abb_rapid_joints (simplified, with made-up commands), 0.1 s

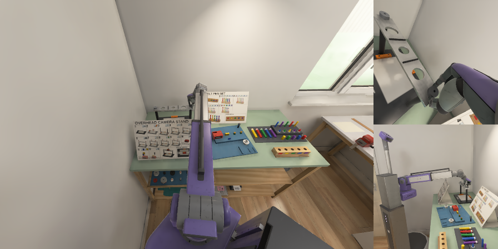R joints 53 95 225 22 -65 -38, 580 -587 1045, 0 0 -100, 94 -34 0, 7, tips 12 27 122, 16 64 123, 7 34 81, -8 30 75, -17 32 65. Torso joints 683. Base. Head -49 44. Camera 11 107 1667, 48 -54 -69, -75 -66 0
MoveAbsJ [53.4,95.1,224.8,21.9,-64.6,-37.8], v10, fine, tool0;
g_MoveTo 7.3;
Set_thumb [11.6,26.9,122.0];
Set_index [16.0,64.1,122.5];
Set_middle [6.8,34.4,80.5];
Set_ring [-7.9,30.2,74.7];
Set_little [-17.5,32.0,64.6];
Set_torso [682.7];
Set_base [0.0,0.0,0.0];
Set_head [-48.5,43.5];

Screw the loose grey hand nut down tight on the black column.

MoveAbsJ [53.5,95.1,225.3,21.9,-64.7,-37.9], v20, fine, tool0;
g_MoveTo 11.5;
Set_thumb [14.7,23.4,121.6];
Set_index [15.0,68.6,123.0];
Set_middle [6.8,34.4,80.1];
Set_ring [-7.9,30.3,74.5];
Set_little [-17.4,32.0,64.2];
Set_base [-0.2,-0.2,0.0];
